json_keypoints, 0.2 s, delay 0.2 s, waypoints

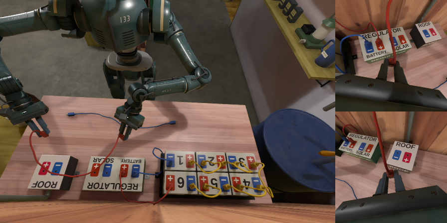R 537 -263 210, 55 32 -77, 50 -87 -1, 17. L 541 71 210, 55 -32 -77, -51 -86 0, 17. Base. Camera 768 226 836, -49 5 -87, -1 100 6
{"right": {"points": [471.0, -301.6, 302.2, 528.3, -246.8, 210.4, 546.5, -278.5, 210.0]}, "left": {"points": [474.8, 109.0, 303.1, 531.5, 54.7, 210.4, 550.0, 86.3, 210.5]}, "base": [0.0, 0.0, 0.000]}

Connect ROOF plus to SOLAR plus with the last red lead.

{"right": {"points": [541.1, -340.5, 312.1, 602.9, -293.1, 220.3, 612.8, -310.5, 220.1]}, "left": {"points": [545.1, 49.8, 312.7, 606.3, 2.5, 220.4, 616.6, 20.2, 220.5]}, "base": [-0.1, 0.0, 0.000]}
